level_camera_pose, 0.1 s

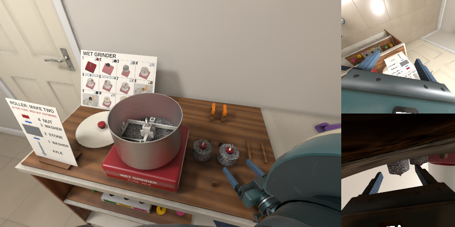R 241 528 308, -31 15 94, -95 1 -32, 88. L -477 215 97, -29 90 33, -65 -44 62, 96. Base. Camera 1431, 0 66 75, 100 0 0
R560632327469515594405501468088 L381554274471590533435456562096 B500500500

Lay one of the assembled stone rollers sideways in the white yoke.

R560633327468514594405500468088
